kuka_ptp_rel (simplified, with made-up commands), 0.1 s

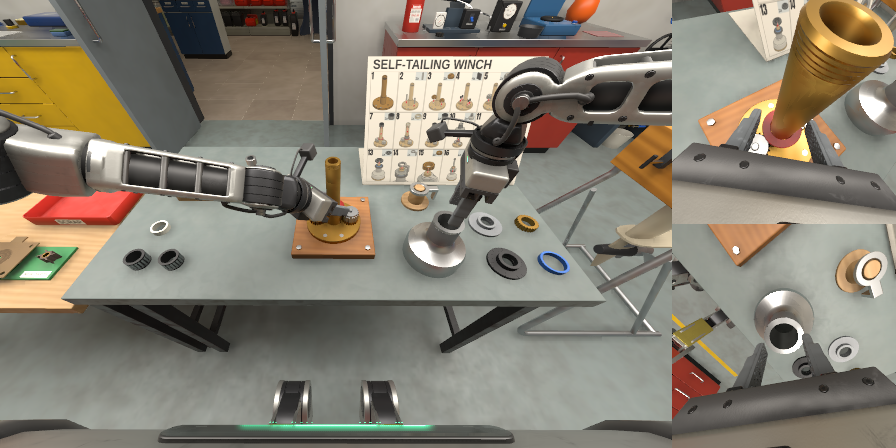R joints 115 52 -120 110 -79 76 -17, 418 -233 155, 0 0 -100, 94 -34 0, 49. L joints 89 33 -113 108 -143 32 63, 498 7 92, 52 -53 -67, -71 -70 1, 62. Torso joints 382. Base. Head 0 50. Camera 117 0 470, 64 0 -77, 0 -100 0

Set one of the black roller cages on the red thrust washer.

R: PTP_REL {A1 0.04, A2 0.00, A3 0.01, A4 0.07, A5 -0.01, A6 0.02, A7 0.07}
L: PTP_REL {A1 0.31, A2 1.71, A3 0.09, A4 2.14, A5 -0.30, A6 0.61, A7 -0.05}
